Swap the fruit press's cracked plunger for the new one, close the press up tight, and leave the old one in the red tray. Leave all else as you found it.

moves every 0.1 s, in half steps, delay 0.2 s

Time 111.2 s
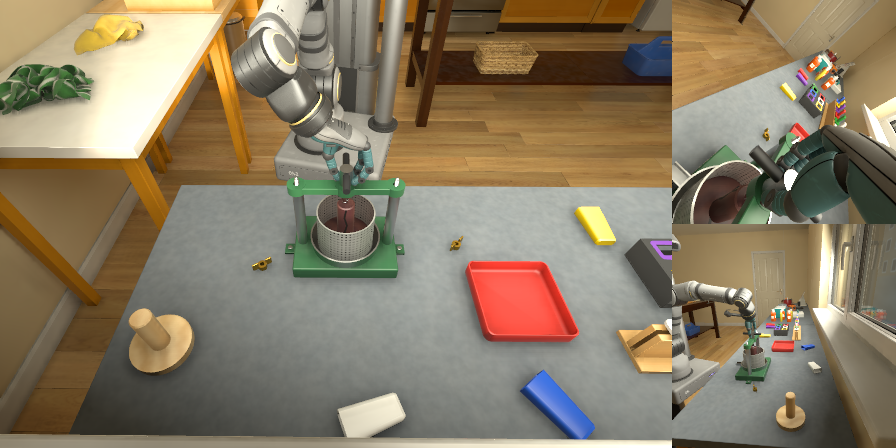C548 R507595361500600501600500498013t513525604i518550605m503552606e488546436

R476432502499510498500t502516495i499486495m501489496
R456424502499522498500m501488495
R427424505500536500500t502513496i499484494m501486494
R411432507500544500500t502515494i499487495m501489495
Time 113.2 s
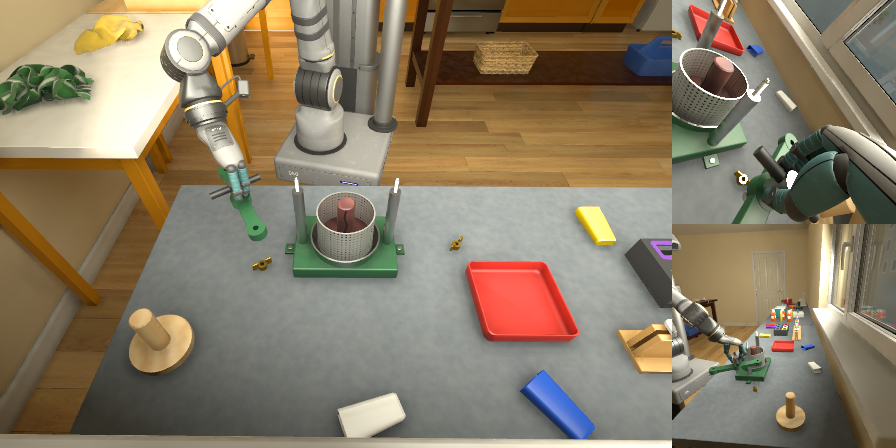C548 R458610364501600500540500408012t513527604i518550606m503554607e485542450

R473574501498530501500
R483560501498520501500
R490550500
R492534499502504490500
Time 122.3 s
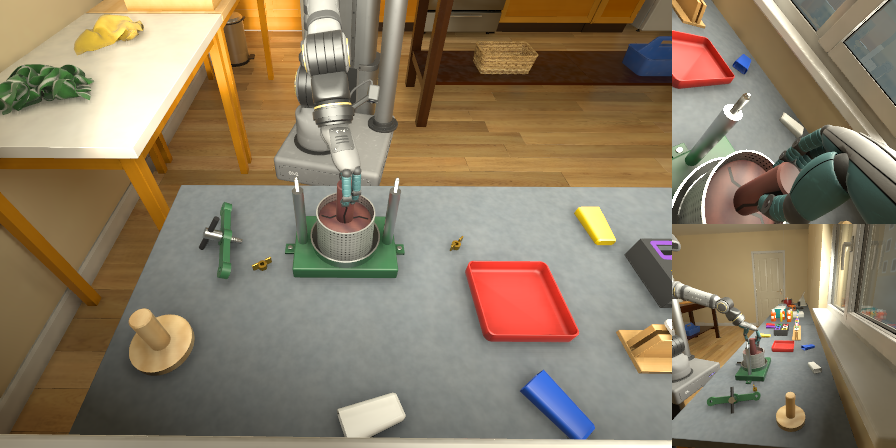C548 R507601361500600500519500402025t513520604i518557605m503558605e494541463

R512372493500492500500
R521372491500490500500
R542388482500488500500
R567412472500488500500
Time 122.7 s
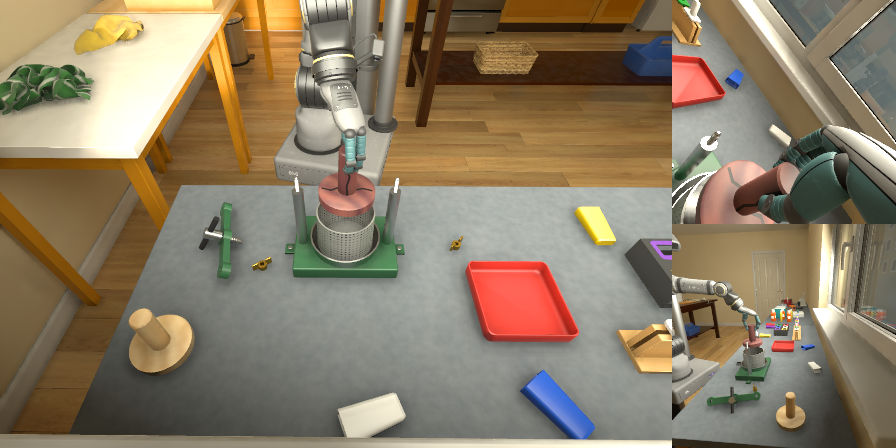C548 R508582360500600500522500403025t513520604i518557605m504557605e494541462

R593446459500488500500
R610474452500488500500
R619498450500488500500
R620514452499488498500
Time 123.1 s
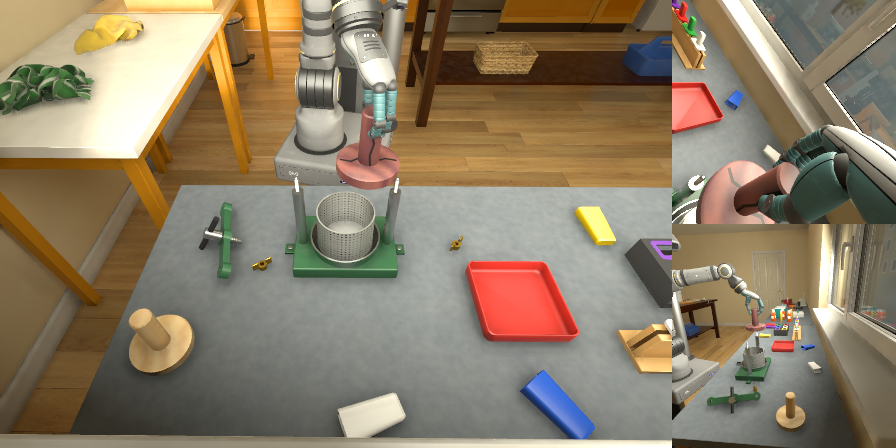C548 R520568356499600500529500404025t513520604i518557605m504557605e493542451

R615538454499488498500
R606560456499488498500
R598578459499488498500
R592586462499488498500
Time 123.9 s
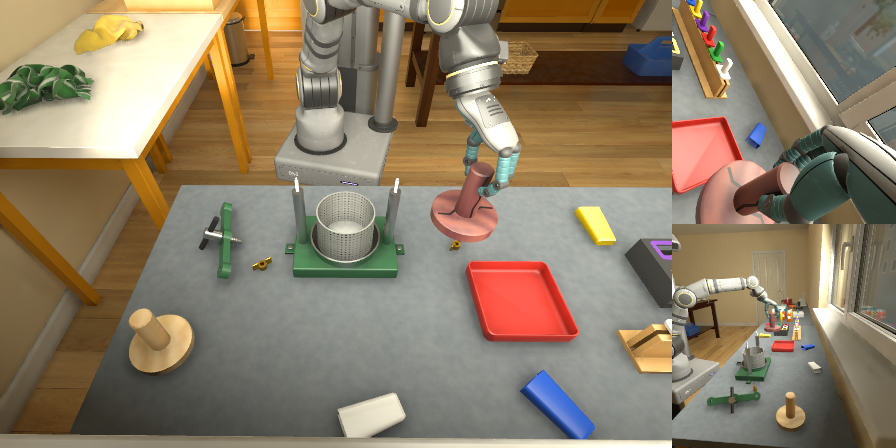C548 R556585341500600500542500409025t513520604i518557605m504557605e502551427

R590588461500488500500
R588588463499488498500
R580580466499490498500
R570570472499492498500
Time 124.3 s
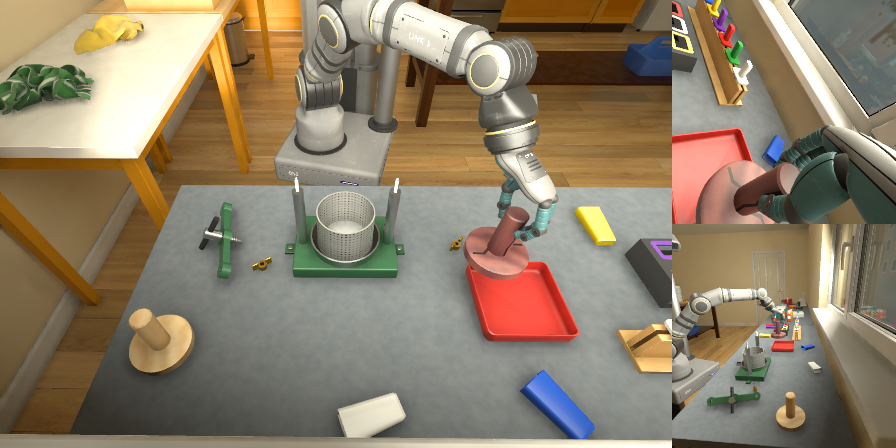C548 R572601334499600501548501412025t513520604i518557605m504557605e511562417

R545544482
R522522492
hold
hold
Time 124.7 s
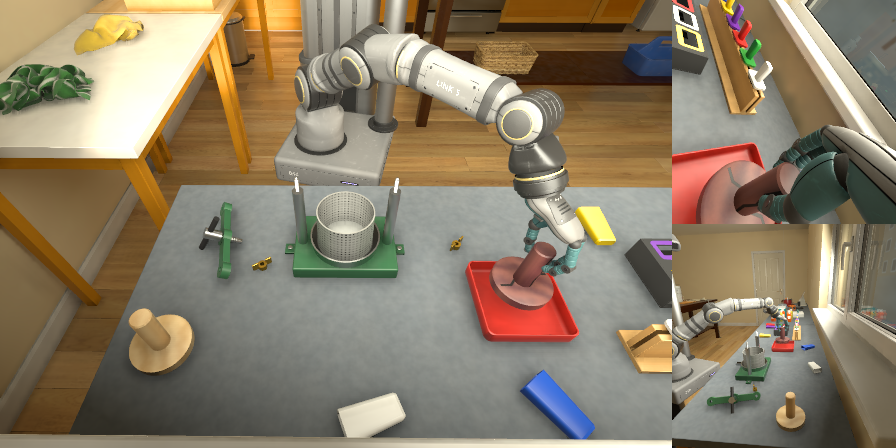C548 R583612330499600501552501414025t513520604i518557605m504557605e518572412

hold
hold
hold
R497496500
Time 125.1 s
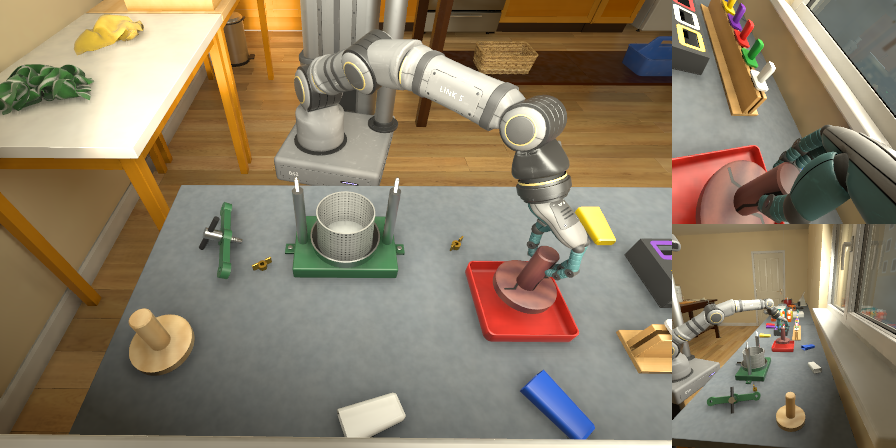C548 R583612330500600500552500415025t513520604i518557605m504557605e518572412

R498494501t503520494m500492498
hold
hold
hold
hold
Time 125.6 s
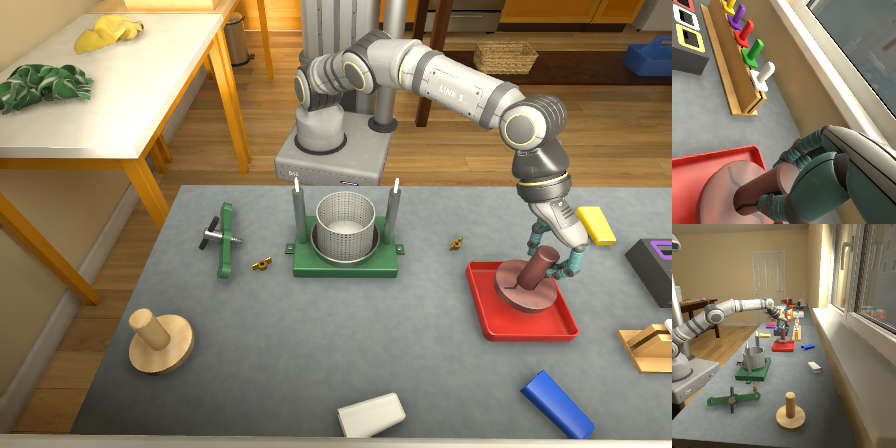C548 R583612330500600500552500415024t514520604i518557605m503557605e518572412

R497528500497498500500
R497558500496498501500
R496570501496500501500
R496556501t500520494
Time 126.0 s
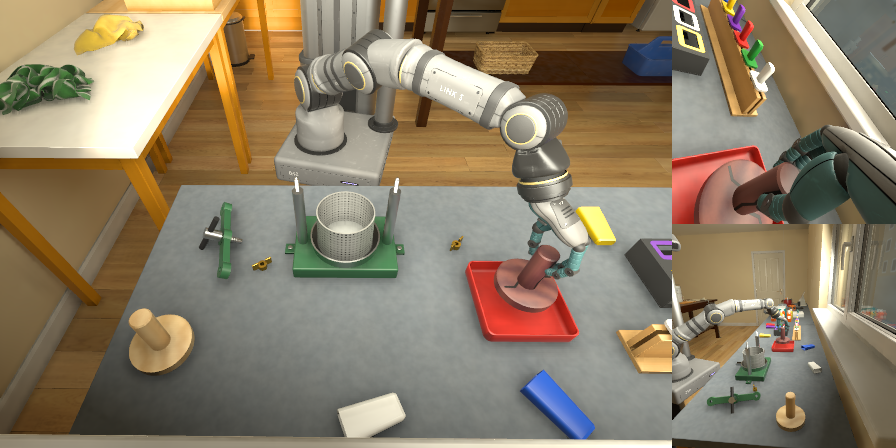C548 R583614330500600500552500415024t514520604i518557605m503557605e517571412

R496530501
R498512501
R498502501
hold
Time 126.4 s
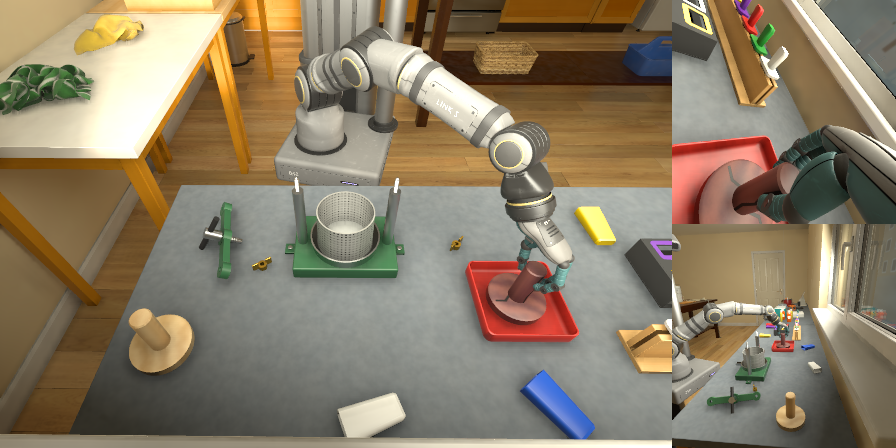C548 R583623330499600498552499415024t514520604i518557605m503557606e517570412

hold
Rt501516496i499490497m500494498
R498496501t500505499i500497499m500498499
Rt500499500i500501500m500501500
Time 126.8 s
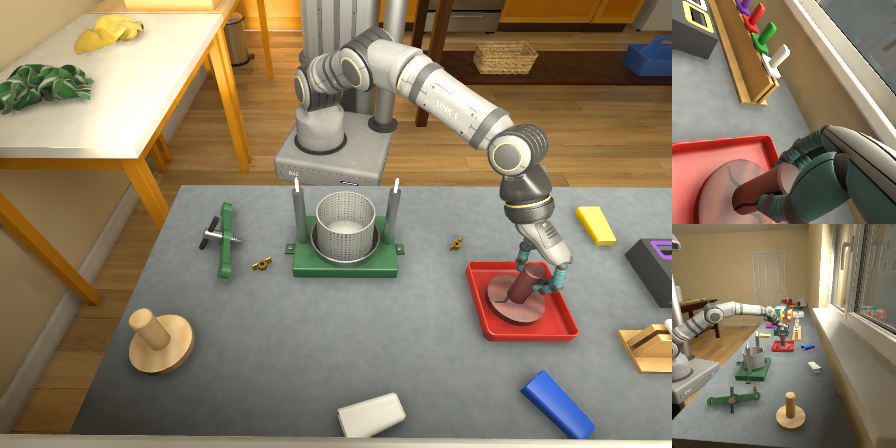C548 R583623330499600498552499415025t513520604i518557605m503557606e517570412

Rt500499500i500501500m500501500
Rt500498500i500502500m500502500
Rt500498500i500502500m500502500
Rt500495500i500506500m500507500
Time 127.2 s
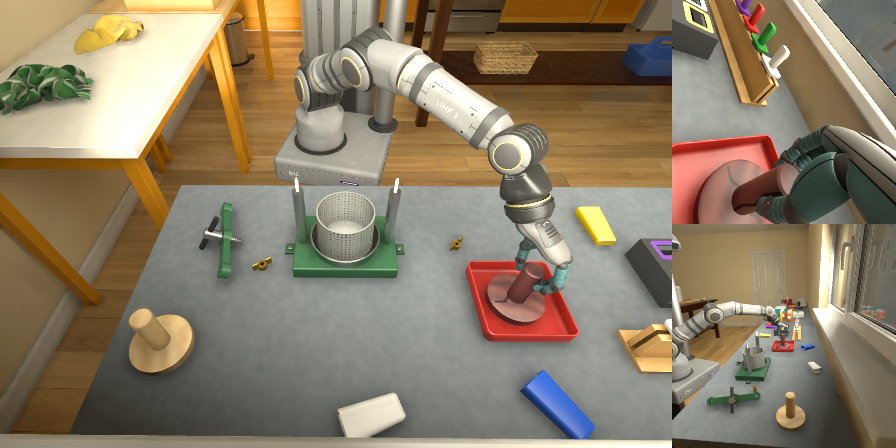C548 R583623330499600498552499415030t513517605i518560605m503559606e517570412

R499498498t500495500i500507500m500508500
R494474499m500505500
R489438499t500492500i500508500m500508499
R459418497500508500500t500492500i500508500m501508499
R421424491500516500500
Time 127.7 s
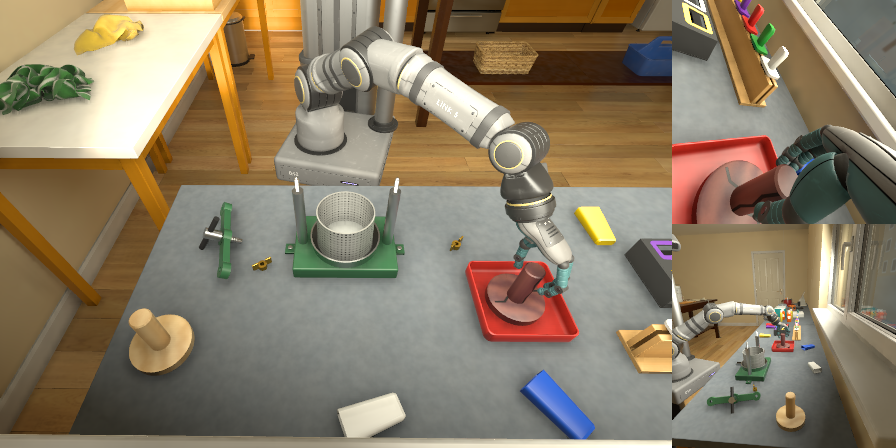C548 R582620330499600498552499415043t513512605i518567605m503567606e517570412

R383450486500522500500
R363474482500526500500m500501500
R357490482502526499500
R357496482500528500500
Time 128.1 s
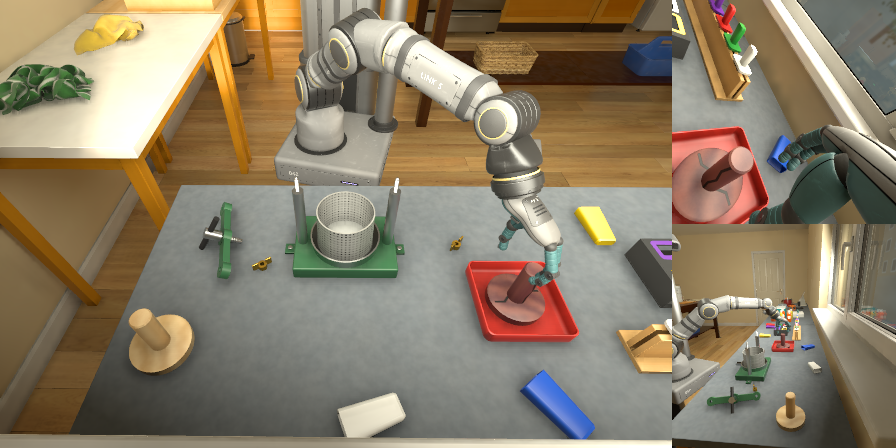C548 R567610328499600498543498410056t513505605i518573605m504574605e509561416

R356498480502528499500
R354498481500528500500
R354500481502528499500
R355500483501528502500
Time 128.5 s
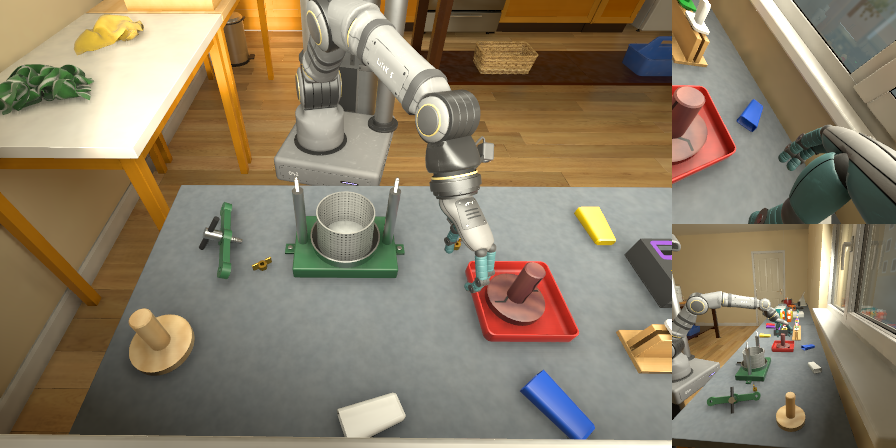C548 R543609325500600498528498404056t513505605i518573605m504574605e500555421

R357500482501528502500
R357498482501526502500
R356498480500526500500
R357498482502526499500
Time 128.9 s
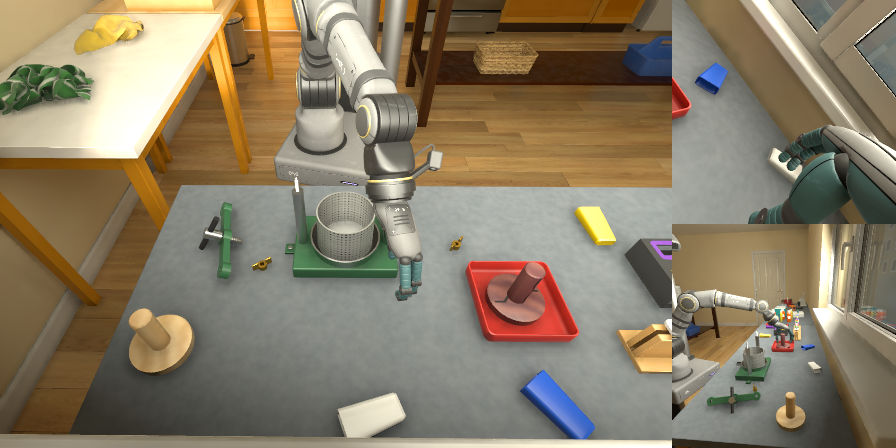C548 R519609322499600499512499401056t513505605i518573605m504574605e494553423

R357498482500528500500
R355500483500528500500
R357500482500528500500
R357500482500528500500
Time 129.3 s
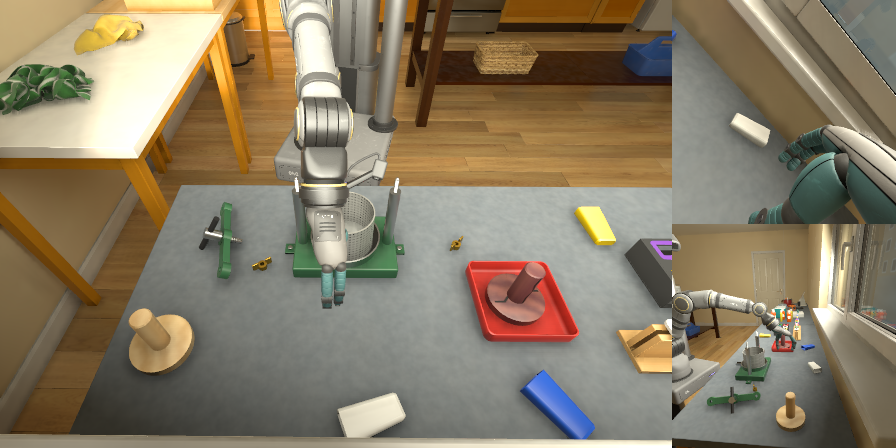C548 R495609319499600499496499400056t513505605i518573605m504574605e488553423

R357500482500528500500
R357500482500528500500
R355500483500528500500
R357500482500526500500
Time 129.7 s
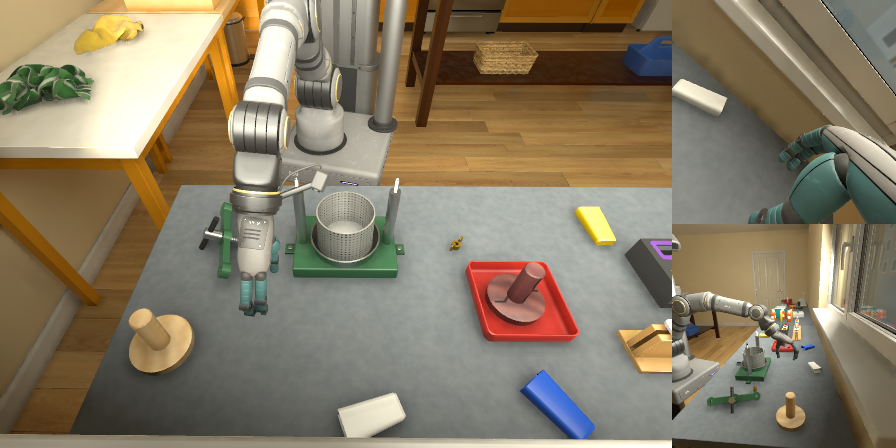C548 R471609315500600499480499402056t513505605i518573605m504574605e482556420

R356502480500526500500
R357508482500526500500
R365518483500526500500
R381526486500524500500
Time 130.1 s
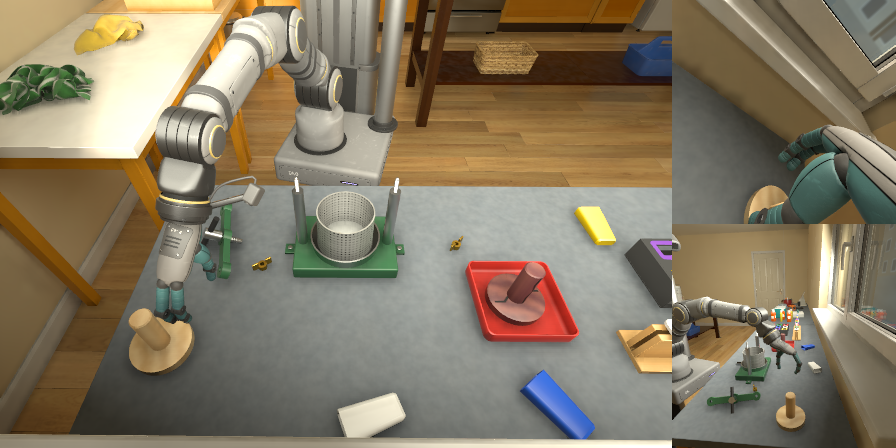C548 R448610312500600500466500406056t513505605i518573605m504574605e475564413

R414524489500518500500
R452516495
hold
R497500500
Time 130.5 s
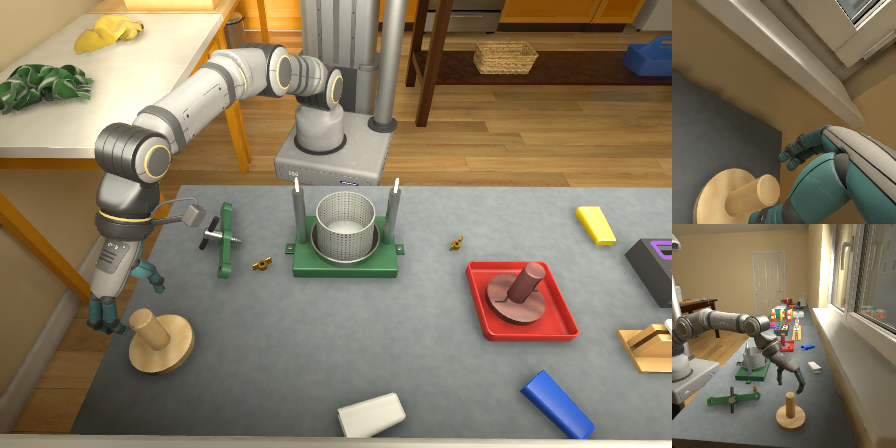C548 R431614310501600500455500411056t513505605i518573605m504574605e468575408

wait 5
R500500500
hold
hold
R502520499t500503500i500496500m500497500
R500538497500502500500t500505500i500495500m500495500
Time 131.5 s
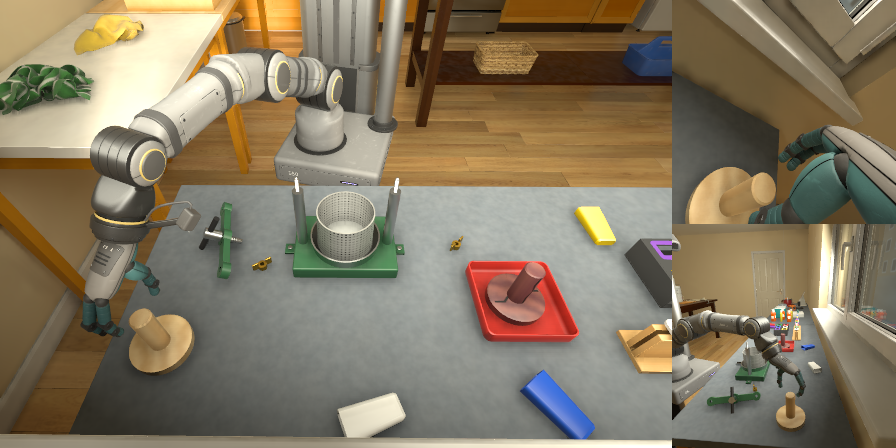C548 R431614310500600500455500411056t513505605i518573605m504574605e468575407

R502550496i500495500
R500548497t499504500i500495500m500495500
R500536500t499504500i500495500m500495500
R500526500t500504500i500495500m500495500
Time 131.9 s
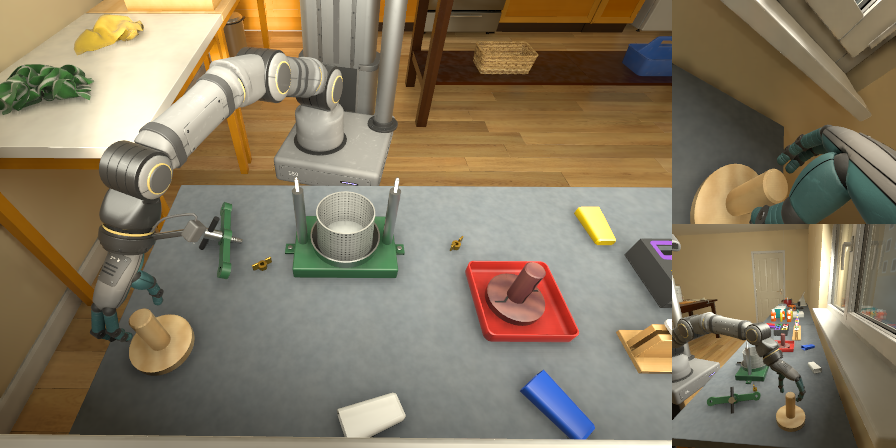C548 R431621309500600500454500411046t513509605i518568605m504569605e469575407

Rt500504500i500495500m500495500
Rt500504500i500495500m500495500
Rt500504500i500495500m500495500
Rt500504500i500495500m500495500
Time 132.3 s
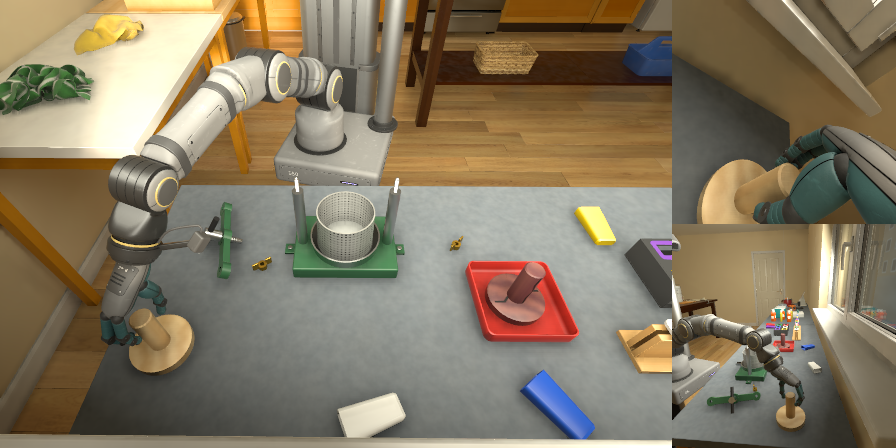C548 R431624309500600500454500411036t513514605i518562605m504563605e469575407

Rt500504500i500495500m500495500
Rt500505500i500495500m500495500
Rt500505500i500495500m500498500
R498500501t500507499i500496499
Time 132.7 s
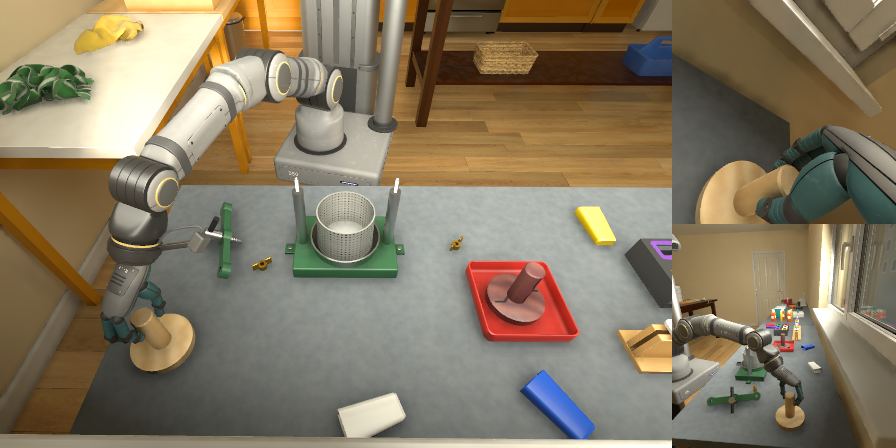C548 R431624309500600500454500411027t513517605i518557606m504558605e469575407

Rt501515496i499492497m500496498
Rt502521494i499488496m500494498
Rm500494497
R500494500t501521494i500486496m500492497
R507468505500498500500t501520494
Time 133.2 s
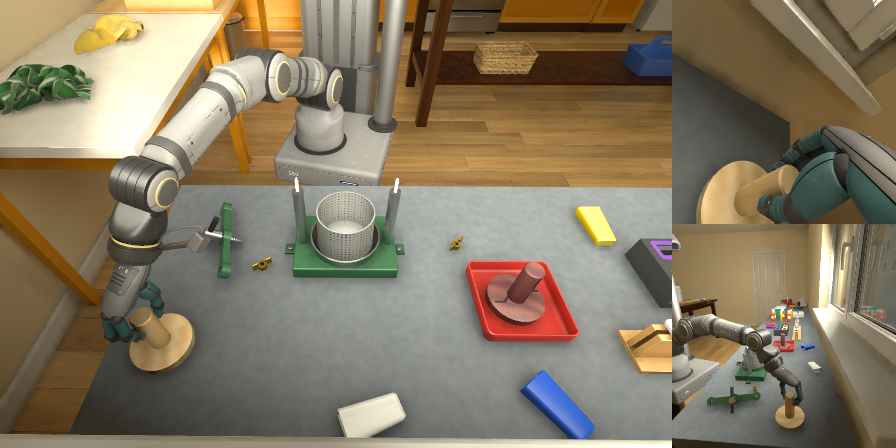C548 R431624309500600500454500411024t513520604i518556605m503558605e469575407

R518438513500494500500
R542412530500486500500
R566406547500480500500
R585406558500476500500
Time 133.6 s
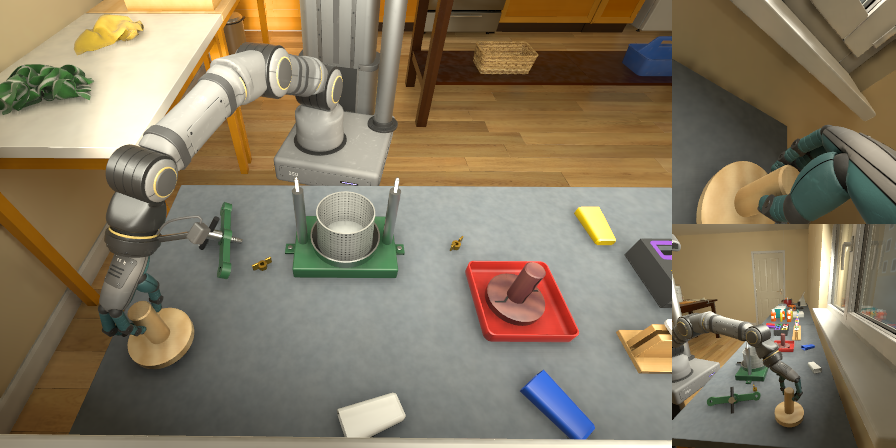C548 R434617311500600500457500410024t513520604i519554605m503558605e470571410

R591408563500474500500
R593410561500472500500
R591412563502472499500
R591412563502472499500
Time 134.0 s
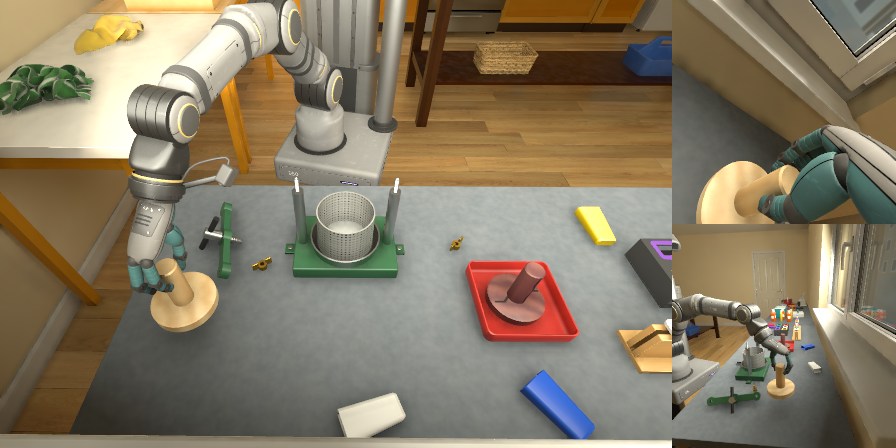C548 R448602321500600499470499405024t513520604i519554605m503558605e476556422

R591412563502472499500
R591410563502472499500
R590410561502472499500
R590410561502474499500
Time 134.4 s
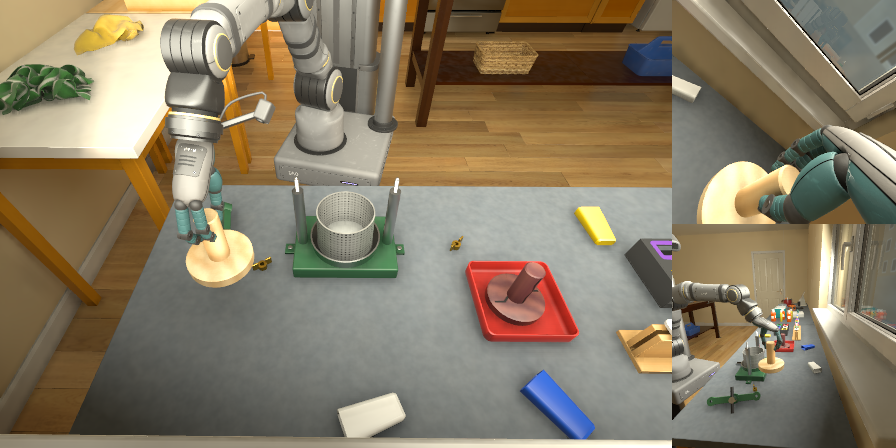C548 R464587331500600500486499401024t513520604i519554605m503558605e481547434

R591414563502474499500
R595422564500472500500
R601434568500472500500
R606458571500472500500
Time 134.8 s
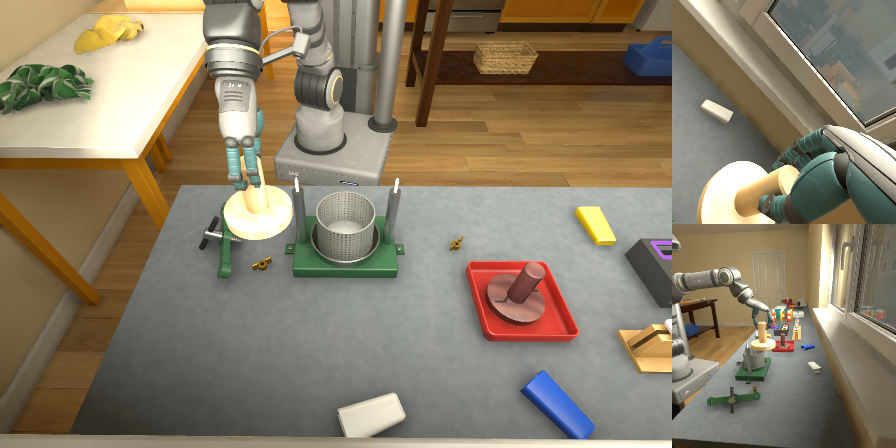C548 R479573342500600500501500400024t513520604i519554605m503558605e486543444

R609484574502472499500
R606516571502472499500
R593546564502472499500
R568582546502472499500
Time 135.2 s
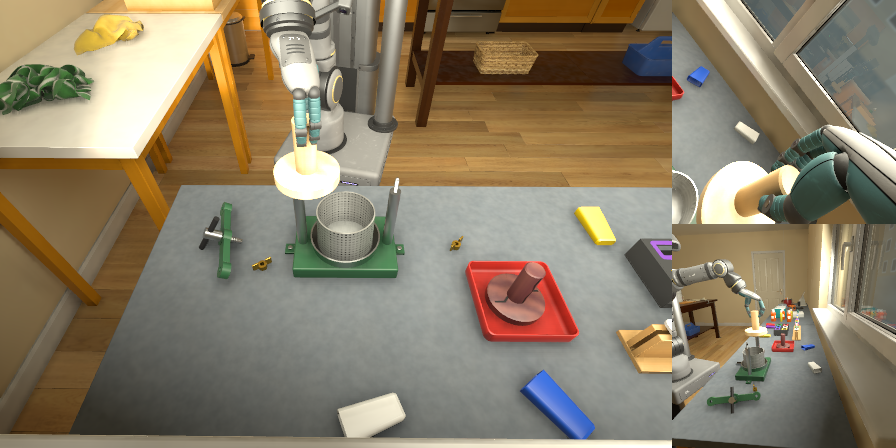C548 R497568354500600499518499402024t513520604i519554605m503558605e492541455

R542608530502474499500
R521614514502476499500t503520494i498488496
R510602510500480500500
R504566505
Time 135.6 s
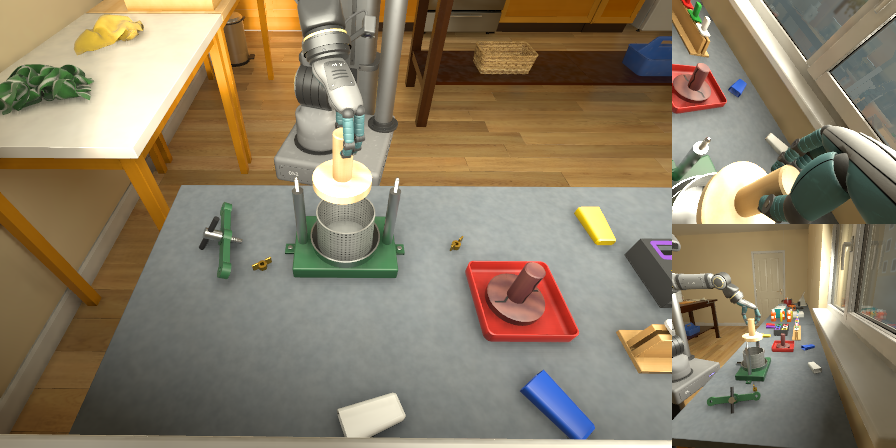C548 R507584360500600500533500405024t513520604i519554605m503558605e495541462

R501532502500494500500
hold
hold
R497498500
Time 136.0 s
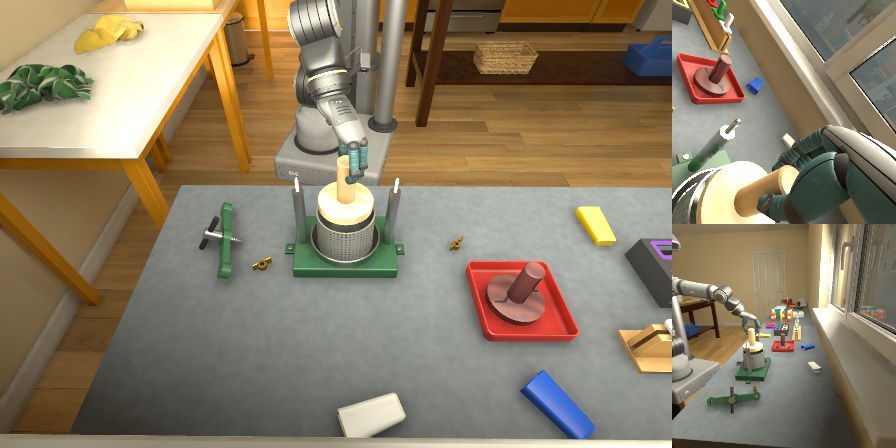C548 R508593361500600500538500407024t513520604i518555605m503557605e495541462

hold
R497502500
R497506500
R497514500499500498500
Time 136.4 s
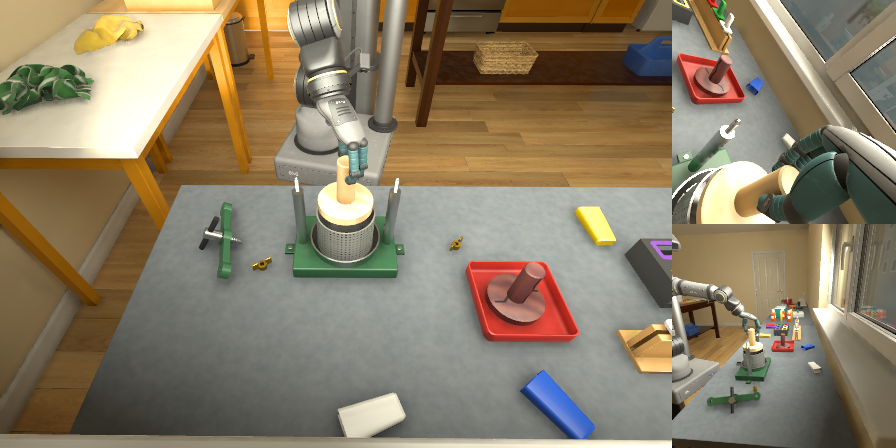C548 R508593361500600500538500407024t514520604i518555605m503557605e495541462

R497520500
R497528500t501520494m501492498
R497536500
R497550500
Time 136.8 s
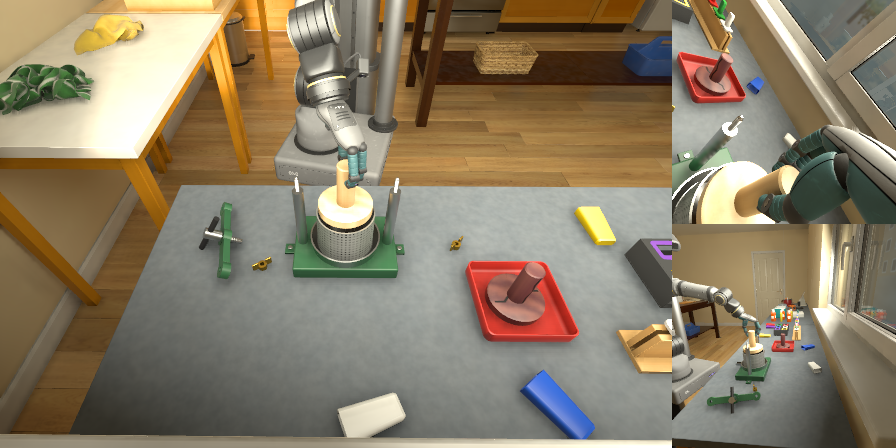C548 R508596361500600499538499407024t513520604i518555605m503557605e494541462

R497564500
R497570500
R497570500
R500558500
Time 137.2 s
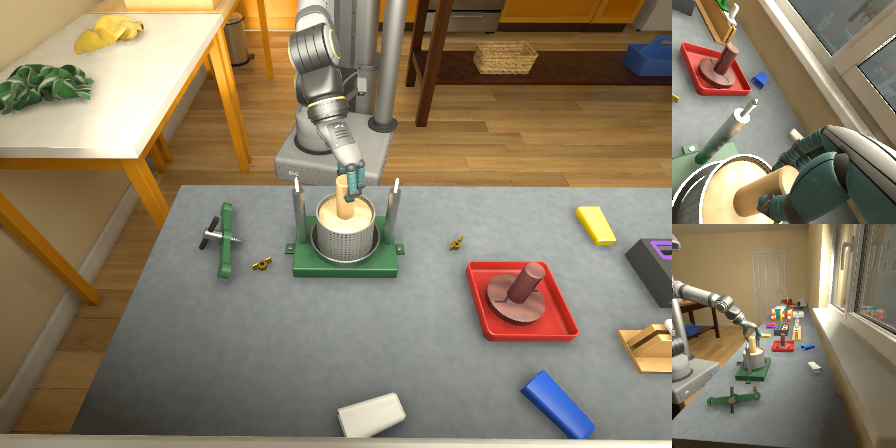C548 R507606361500600499538499407024t513520604i518555605m503557605e494541461

R500546500
R500530500
R498520501
R497508500
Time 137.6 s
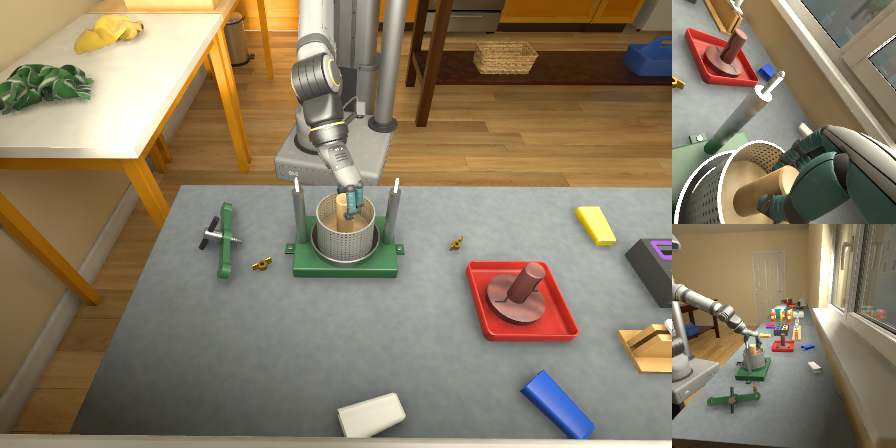C548 R507615361501600499538499407024t513520604i518555605m503557605e493541458

hold
hold
Rt500520494
hold
hold
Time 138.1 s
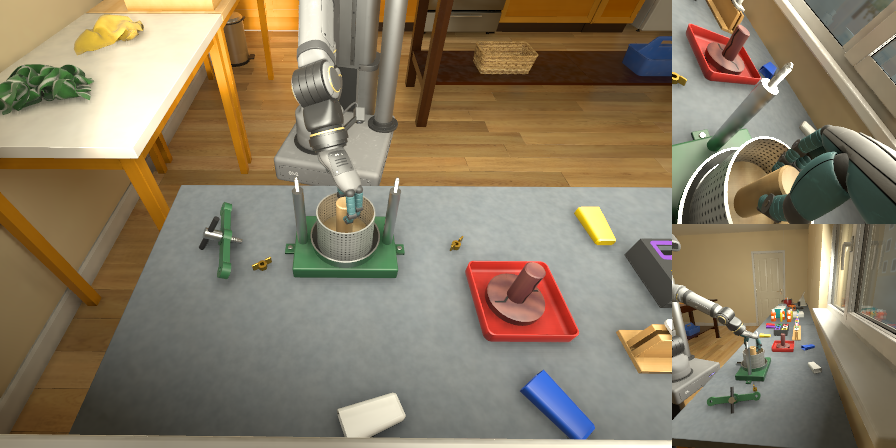C548 R507616361500600499538499407024t513520604i518555605m503557605e493541458

R497500500
hold
hold
Rt500519494
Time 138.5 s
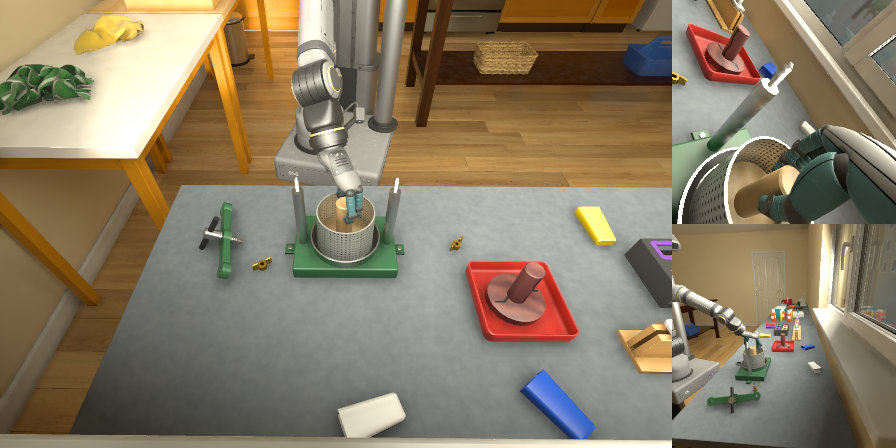C548 R507616361500600499538499407024t513520604i518555605m503557605e493541458

Rt500509498i500494499m501496499
R499498498t501500500i500501500m500500501
Rt500499500m500501500
Rt500499500i500502500m500502500
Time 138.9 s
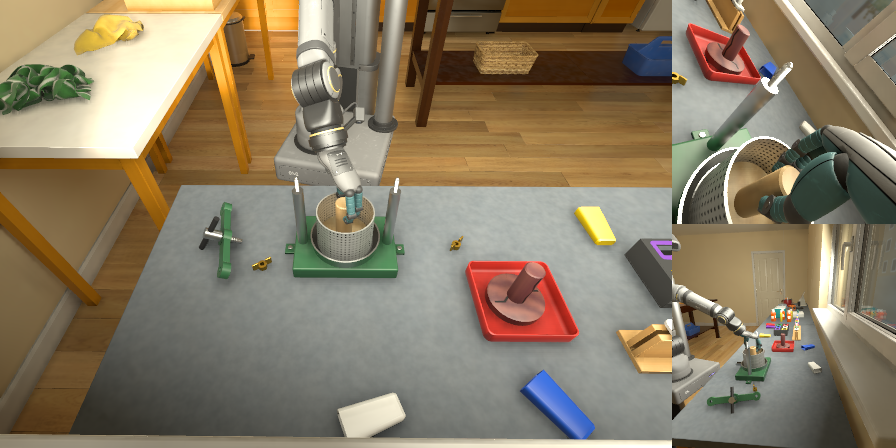C548 R507616361500600499538499407025t512519604i518555605m504558606e493541458

Rt500499500i500502500m500502499
Rt500497500i500503500m500504500
Rt500492500i500510500m500508500
Rt500493500i500510500m500509500
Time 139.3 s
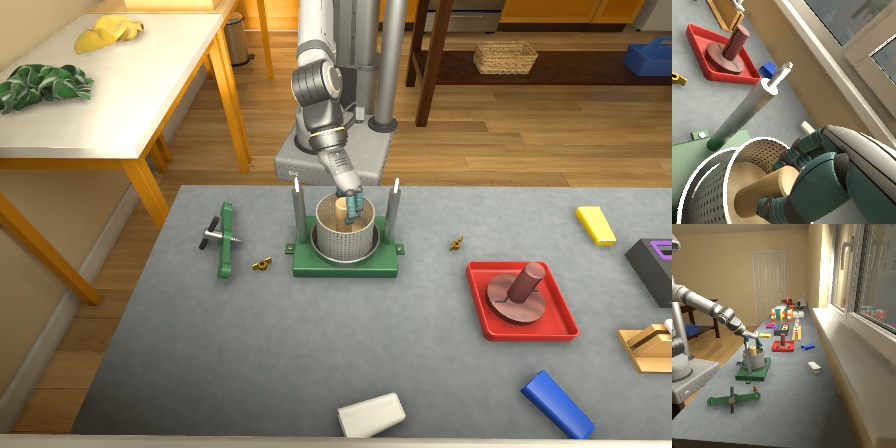C548 R507616361500600499538499407030t512517605i518558605m503560606e493541458

R496476501t500497500i500506500m500503500
R490442500502500499500t500499500i500503500m500502500
R472410500504502492500
R448396499508506481500
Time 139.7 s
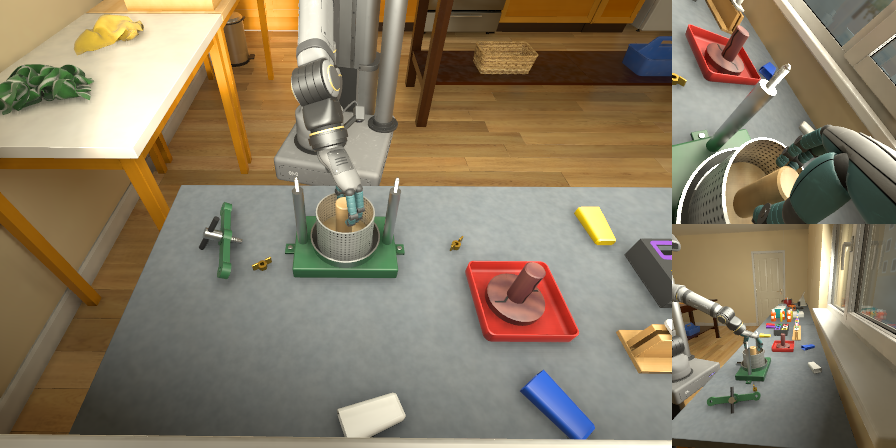C548 R507612361501600499538499407043t512511605i518566606m503567606e493541459

R422398499510508471500
R406404498514508466500
R391426498514508463500
R378454498514508463500
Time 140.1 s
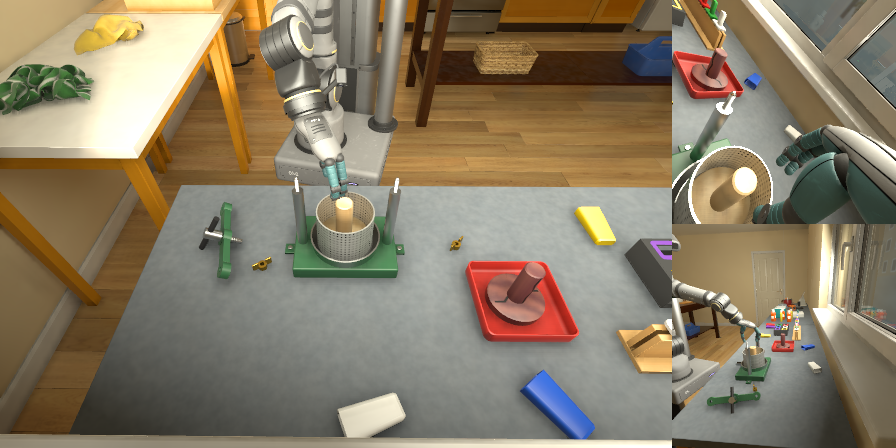C548 R497595361514599504534499406044t512511605i518567606m503568606e492541459

R371494499513508462500
R372528500511510463500
R376556499511510463500
R380572501511510463500
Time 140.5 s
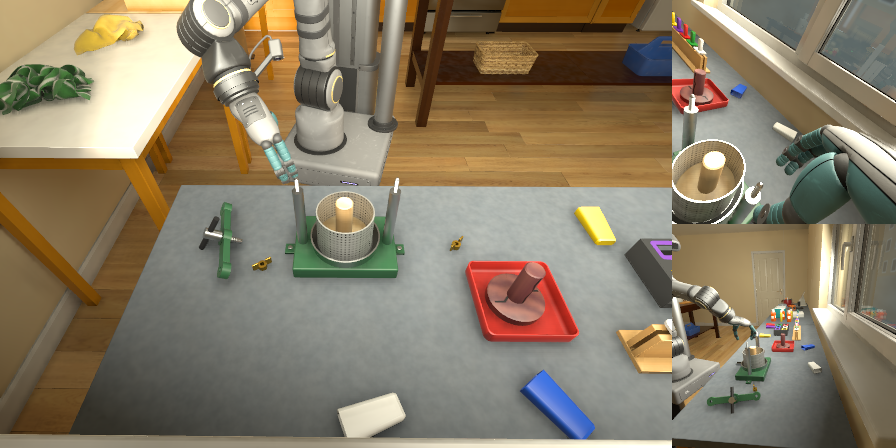C548 R477591361535593510530499405044t512511605i518567606m503568606e486542450

R382580500510508464500
R385582500510508464500e409550432
R388582501510508464500
R388582501510510464500
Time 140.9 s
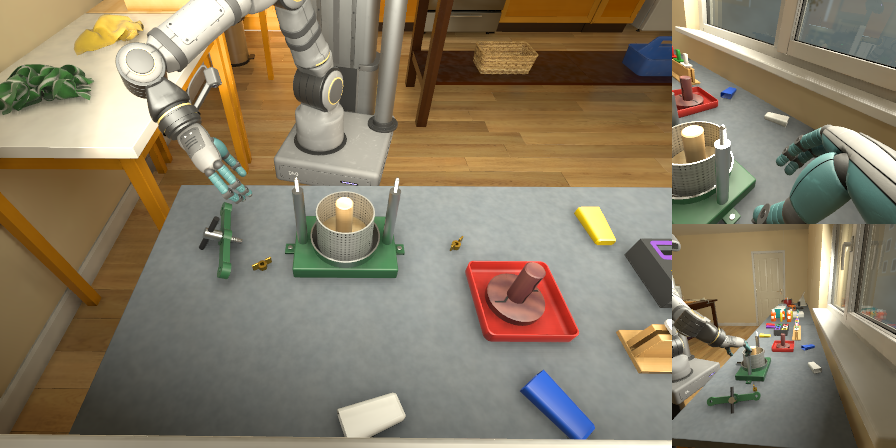C548 R458603361555583513525499403044t512511605i518567606m503568606e473548437

R393588501510510464500
R400596501507510464500
R416598501506508467500
R432594501506508469500
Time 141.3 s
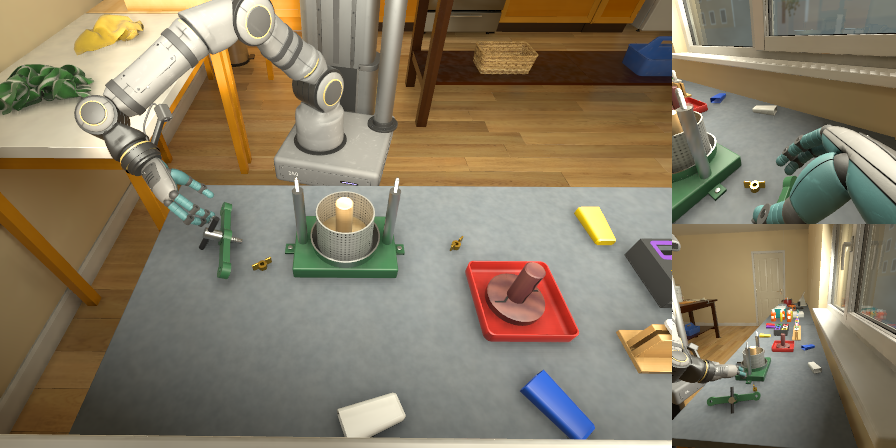C548 R440617361572568514519500402044t512511605i518567606m503568606e456562428

R456572502505506478500
R477542500
R493516501
hold
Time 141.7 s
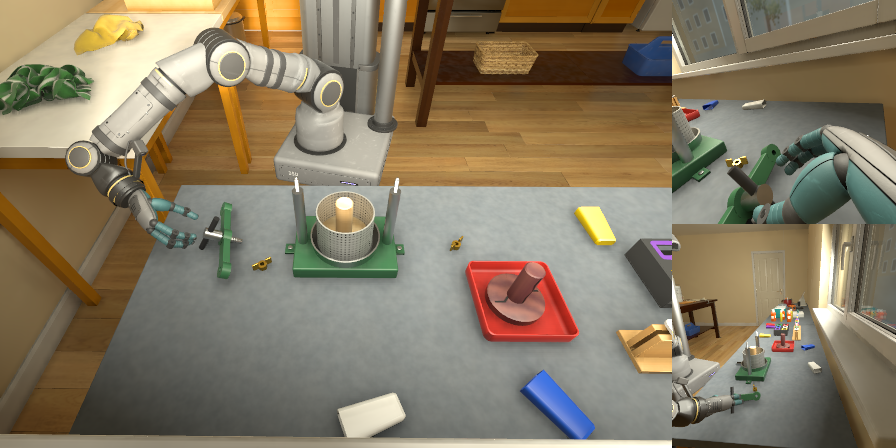C548 R431630362582556513516500401044t512511605i518567606m503568606e445576424

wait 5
R502498499
hold
hold
hold
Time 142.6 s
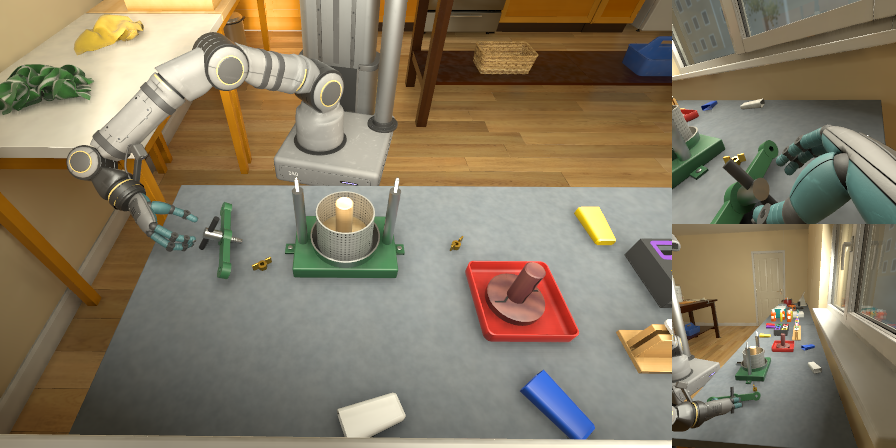C548 R431630362582556513516500401044t512511605i518567606m503568606e445576424

R518510503497496497500t500504500i500496500m500496500
R535520508495494494500t500506500i500495500m500494500
R547528511495494494500i500495500
R545526508496496495500t500505500i500494500m500494500
R535520505497496497500t500504500i500494500m500494500
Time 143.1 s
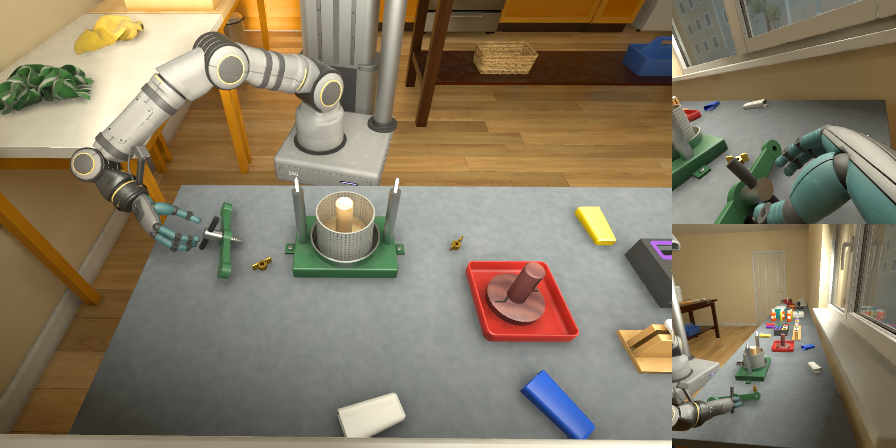C548 R435632362582555514518498402037t512514605i518564606m503564606e446575424

R524514504t500505500i500494500m500494500
R513508503t500505500i500494500m500494500
Rt500505500i500494500m500494500
Rt500505500i500494500m500494500
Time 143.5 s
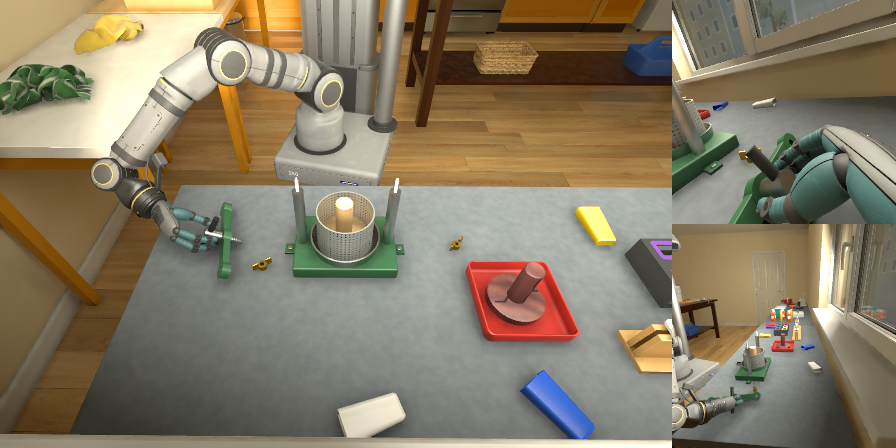C548 R440635363583554515520496402025t512519605i518557606m503557606e447574424

Rt500505500i500494500m500494500
Rt500501499i500498499m500498499
Rt501507498i499495498m500497498
Rt501515495i499492496m500495497
